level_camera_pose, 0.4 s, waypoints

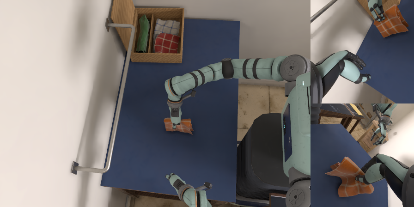R -13 1243 416, 0 100 0, -12 0 -99, 0, tips 11 29 105, 14 41 105, 3 43 104. L -28 1242 158, -10 99 9, 73 14 -66, 24, tips 13 -21 105, 18 -58 105, 3 -58 105. Base. Camera 1364, -8 92 38, 100 9 0
R497811354500600500488500401000t500500500i500500500m500500500 L493810289490599509573514434024t500500500i500500500m500500500 B500500500

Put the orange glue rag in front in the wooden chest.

R498804354501600500488500401000t503517494i502491496m500497499 L493810289490599509573514434025i500500499
